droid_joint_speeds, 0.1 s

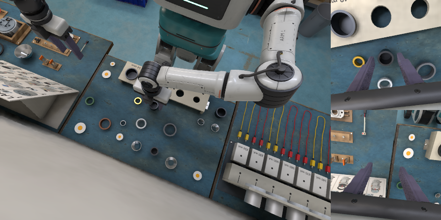R joints 126 78 -119 114 -81 93 -145, 380 -386 162, 0 0 -100, 0 100 0, 67. L joints 99 7 -110 95 -83 71 -96, 407 -19 47, 1 0 -100, 1 100 0, 57. Torso joints 336. Base. Camera 600 97 720, -27 -8 -96, -41 91 4

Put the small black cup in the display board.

[0.00, 0.00, 0.00, 0.00, 0.00, 0.00, 0.00, 0.48, -0.05, -0.02, -0.04, -0.04, -0.04, -0.04, -0.01, 0.56, 0.000, 0.000, 0.000, 0.00]
